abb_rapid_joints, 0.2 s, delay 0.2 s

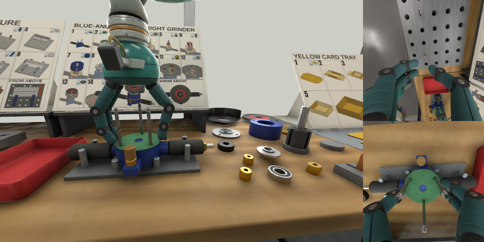R joints 124 35 -86 99 102 -80 0, 425 47 60, -3 0 -100, 1 100 0, 71, tips 0 -46 145, 12 42 146, -12 43 147. L joints 115 118 -75 113 -69 99 13, 373 452 195, 0 0 -100, 98 -18 0, 19, tips 0 19 145, 12 -18 146, -12 -18 147. Torso joints 395. Base. Head -6 16. Camera 190 -10 148, 96 -10 -27, -11 -99 0
T_ROB_R: MoveAbsJ [123.5,34.8,-85.8,99.2,102.0,-79.5,0.1], vmax, fine, tool0;
T_ROB_R: g_MoveTo 71.5;
T_ROB_R: Set_thumb [0.0,-45.6,145.2];
T_ROB_R: Set_index [11.5,42.3,146.3];
T_ROB_R: Set_middle [-11.5,43.5,146.8];
T_ROB_L: MoveAbsJ [114.7,117.8,-74.6,113.2,-69.0,98.6,13.1], vmax, fine, tool0;
T_ROB_L: g_MoveTo 19.2;
T_ROB_L: Set_thumb [0.0,18.6,145.1];
T_ROB_L: Set_index [11.5,-17.7,146.5];
T_ROB_L: Set_middle [-11.5,-17.7,146.7];
Set_torso [395.0];
Set_base [0.0,0.0,0.0];
Set_head [-6.1,15.8];

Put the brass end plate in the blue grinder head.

T_ROB_R: MoveAbsJ [125.9,35.9,-83.1,98.5,105.0,-82.7,-0.8], vmax, fine, tool0;
T_ROB_R: g_MoveTo 69.5;
T_ROB_R: Set_thumb [0.0,-44.1,145.2];
T_ROB_R: Set_index [11.5,42.8,146.3];
T_ROB_R: Set_middle [-11.5,42.9,146.0];
T_ROB_L: g_MoveTo 19.3;
T_ROB_L: Set_thumb [0.0,19.5,145.1];
T_ROB_L: Set_index [11.5,-18.5,146.5];
T_ROB_L: Set_middle [-11.5,-17.6,146.8];
Set_base [0.0,-0.1,0.0];
